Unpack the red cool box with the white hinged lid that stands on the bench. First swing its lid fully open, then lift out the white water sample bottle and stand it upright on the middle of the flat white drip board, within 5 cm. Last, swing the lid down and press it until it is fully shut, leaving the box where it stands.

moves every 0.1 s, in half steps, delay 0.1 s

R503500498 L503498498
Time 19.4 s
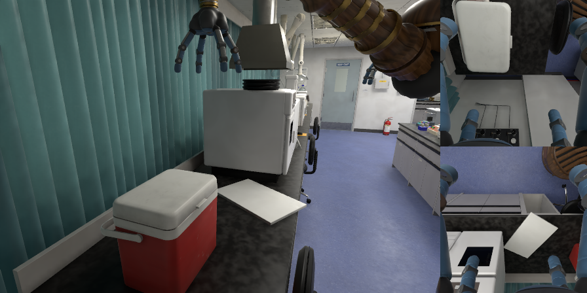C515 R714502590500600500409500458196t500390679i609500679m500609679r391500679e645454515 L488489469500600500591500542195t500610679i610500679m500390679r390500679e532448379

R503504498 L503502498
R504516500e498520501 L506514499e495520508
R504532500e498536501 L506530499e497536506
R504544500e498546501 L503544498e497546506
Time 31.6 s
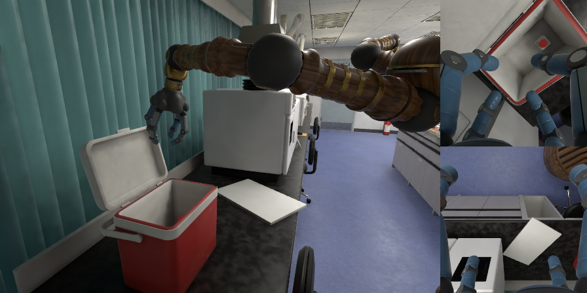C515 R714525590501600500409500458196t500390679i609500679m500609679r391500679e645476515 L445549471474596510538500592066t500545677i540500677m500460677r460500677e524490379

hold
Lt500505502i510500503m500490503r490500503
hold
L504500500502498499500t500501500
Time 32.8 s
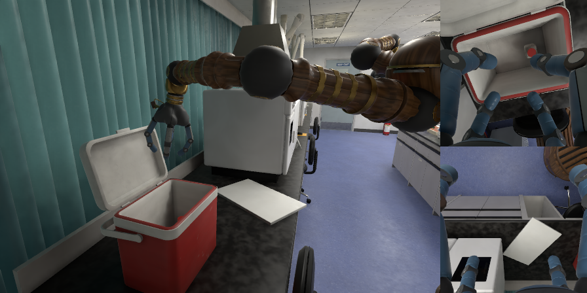C515 R714525590501600500409500458196t500390679i609500679m500609679r391500679e645476515 L447565475482598506477490597074t500547679i546500679m500454679r453500679e521496385

L513552513508440490500
L513552513508440490500
L514550512506438490500
L514552512504438491500
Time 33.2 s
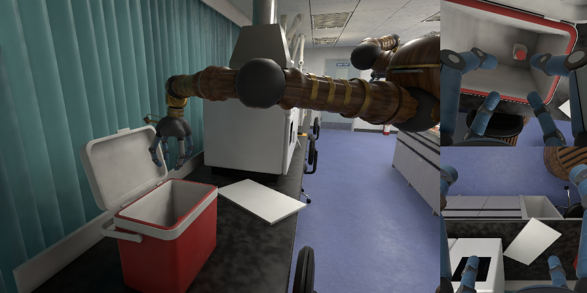C515 R714525590501600500409500458196t500390679i609500679m500609679r391500679e645476515 L449576478487599504439489578074t500547679i546500679m500454679r453500679e519501388

L513552513502438492500
L513552513502438492500
L513552513502438492500
L512552512500438493500
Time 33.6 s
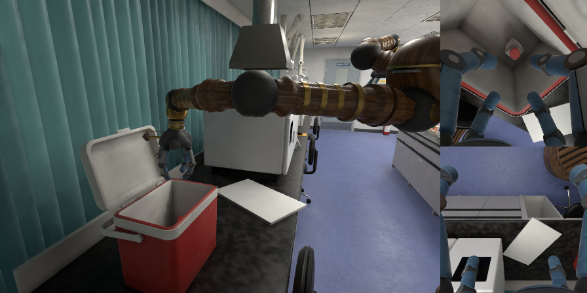C515 R714525590501600500409500458196t500390679i609500679m500609679r391500679e645476515 L452590482494600501406494534074t500547679i546500679m500454679r453500679e517508395

L513552513500440493500
L513556511501446495500
L510560508502456496500e494548525
L508566505501468497500
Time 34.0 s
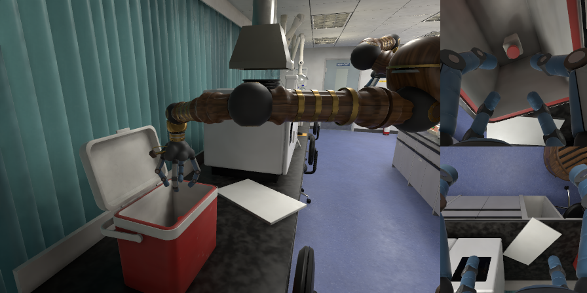C515 R714525590501600500409500458196t500390679i609500679m500609679r391500679e645476515 L454604484499600500400499493074t500547679i546500679m500454679r453500679e516516400

L506572503501482497500
L505576501500492500500
L504578500
L503572498
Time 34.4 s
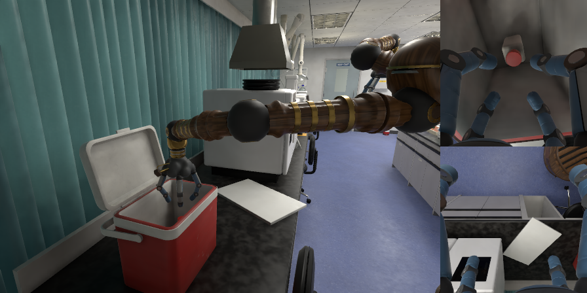C515 R714525590501600500409500458196t500390679i609500679m500609679r391500679e646476515 L454619485500600499401500483074t500547679i546500679m500454679r453500679e515523403

L503564498
L503548498
L503530498
L504516500
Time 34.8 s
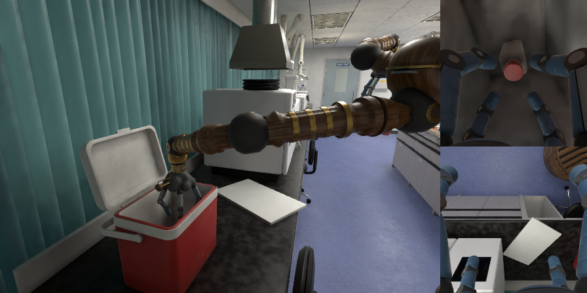C515 R714525590501600500409500458196t500390679i609500679m500609679r391500679e646476515 L454633485500600499401500484074t500547679i546500679m500454679r453500679e516532405

hold
hold
hold
hold
L503514498t500494500i494500500m500505500r505500500
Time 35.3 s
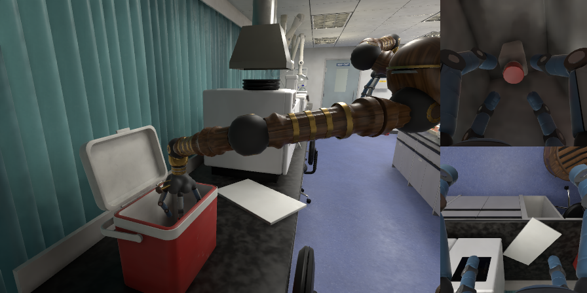C515 R714525590501600500409500458196t500390679i609500679m500609679r391500679e646476515 L454634485500600499401499484074t500547679i546500679m500454679r453500679e516533405

L504530500t500489500i489500500m500511500r511500500
L504534500t500488500i488500500m500512500r512500500
L504528500t500488500i488500500m500512500r512500500
L503518498t500488500i488500500m500512500r512500500
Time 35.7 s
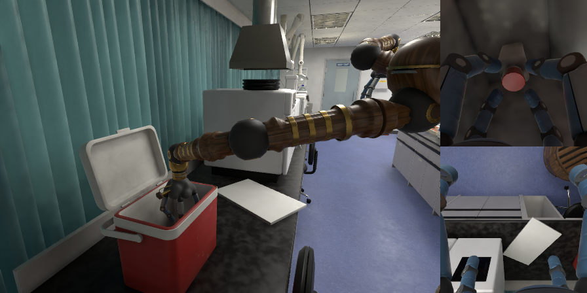C515 R714525590501600500409500458196t500390679i609500679m500609679r391500679e646476515 L455641485500600499401500484049t500534679i535500679m500465679r465500679e516537407

L502508499t500488500i487500500m500512500r512500500
Lt500496499i494500498m500506498r506500498
Lt500489493i482500490m500518490r518500490
Lt500486491i478500487m500523486r523500486
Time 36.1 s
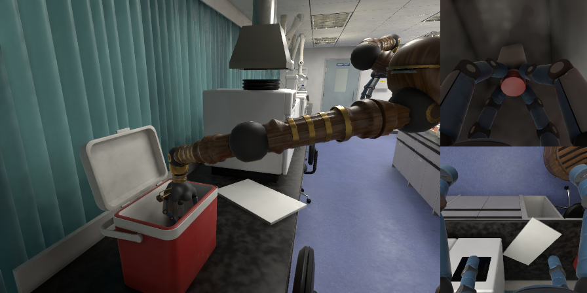C515 R714525590501600500409500458196t500390679i609500679m500609679r391500679e646476515 L455643485500600499401500484032t500525678i526500678m500473678r473500678e517538407

Lt500484491i476499486m500524486r525500486
L504490500t500482490i474499484m500527484r527500484
L504482500i473499484r528500484
L503468498m500528484
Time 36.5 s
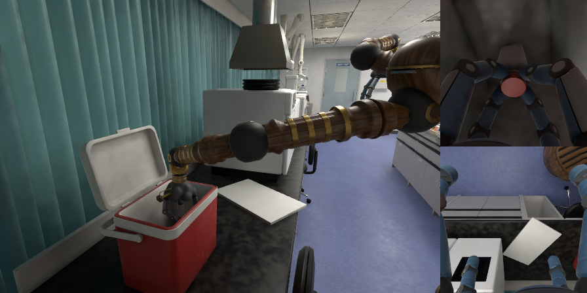C515 R714525590501600500409500458196t500390679i609500679m500609679r391500679e646476515 L455642485500600499401499484030t500524677i524501677m500474678r474500678e517537407

L503452498
L503432498t500481489i472499483m500530482r530500482
L503418498t500478487i468499480m500533479r534500479
L502404499t500475484i464499476m500537475r537500475
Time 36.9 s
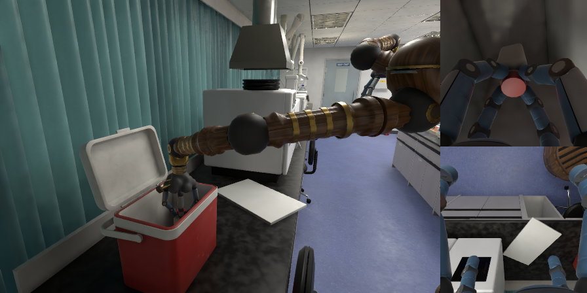C515 R714525590501600500409500458196t500390679i609500679m500609679r391500679e646476515 L455629485499600500401499484030t500524677i524501677m500474678r474500678e516529404

L503396501t500474483i463499474m500538473r539500473
L504394500
L503394498
L502392499e500456504
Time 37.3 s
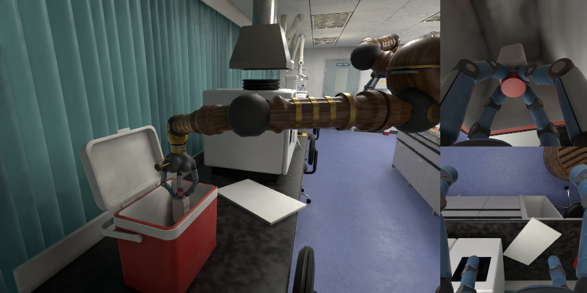C515 R714525590501600500409500458196t500390679i609500679m500609679r391500679e646476515 L455606485499600500401499484029t500523677i524501677m500474677r474500677e516516401

L503392501
L504394500
L503398498
L503408498
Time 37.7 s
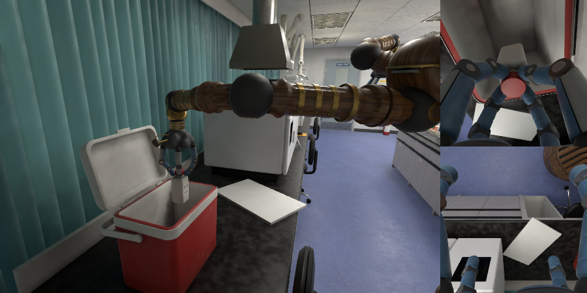C515 R714525590501600500409500458196t500390679i609500679m500609679r391500679e646476515 L455586485499600500401499484029t500523677i524501677m500474677r474500677e516508400

L503422498
L504444500
L504464500
L502480499
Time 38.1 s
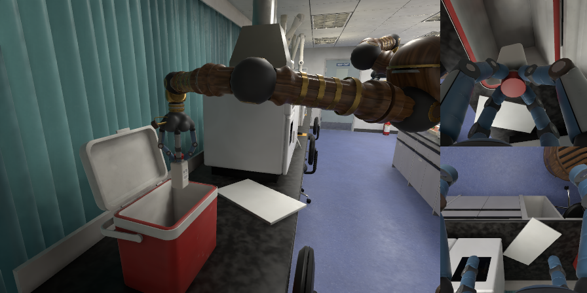C515 R714525590501600500409500458196t500390679i609500679m500609679r391500679e645476515 L455571485499600500401499484029t500523677i524500677m500474677r474500677e517498400

hold
hold
hold
L515496510500502500500
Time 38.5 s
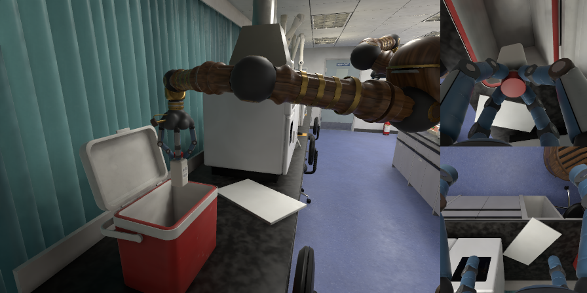C515 R714525590501600500409500458196t500390679i609500679m500609679r391500679e645476515 L455570485500600499401499484029t500523677i524501677m500474677r474500677e517498400

L525496522500506500500
L540494541500510500500
L556494560500514500500
L569496578500518500500
